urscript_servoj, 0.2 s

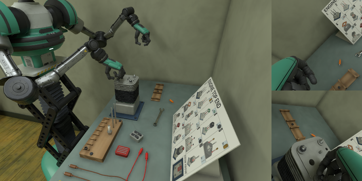R joints 37 22 -54 114 25 -82 32, 425 31 213, 1 0 -100, 86 51 1, 7, tips 17 32 106, 18 63 108, 7 43 74, -10 40 66, -21 39 59. L joints 31 42 -6 110 47 -93 9, 502 304 335, 0 0 -100, -98 18 0, 10, tips 18 -29 106, 17 -64 108, 6 -43 74, -10 -40 66, -22 -39 59. Torso joints 388. Base. Camera 747 -677 582, -25 83 -49, 96 28 -1
servoj([0.6531, 0.3861, -0.9466, 1.9815, 0.4330, -1.4267, 0.5630]) # right
rq_move(237) # right
set_thumb([0.017, 0.032, 0.106]) # right
set_index([0.018, 0.063, 0.108]) # right
set_middle([0.007, 0.043, 0.074]) # right
set_ring([-0.010, 0.040, 0.066]) # right
set_little([-0.021, 0.039, 0.059]) # right
servoj([0.5357, 0.7381, -0.0961, 1.9152, 0.8188, -1.6206, 0.1563]) # left
rq_move(229) # left
set_thumb([0.018, -0.029, 0.106]) # left
set_index([0.017, -0.064, 0.108]) # left
set_middle([0.006, -0.043, 0.074]) # left
set_ring([-0.010, -0.040, 0.066]) # left
set_little([-0.022, -0.039, 0.059]) # left
set_torso([0.388])
set_base([0.000, 0.000, 0.0000])

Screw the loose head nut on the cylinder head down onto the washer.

servoj([0.6533, 0.4053, -0.9292, 1.9759, 0.4510, -1.4138, 0.5462]) # right
set_thumb([0.017, 0.031, 0.106]) # right
set_index([0.017, 0.063, 0.108]) # right
set_middle([0.007, 0.044, 0.074]) # right
servoj([0.5390, 0.7364, -0.1006, 1.9173, 0.8158, -1.6232, 0.1599]) # left
rq_move(228) # left
set_middle([0.006, -0.044, 0.074]) # left
set_little([-0.021, -0.039, 0.059]) # left
set_base([0.000, 0.000, -0.0005])
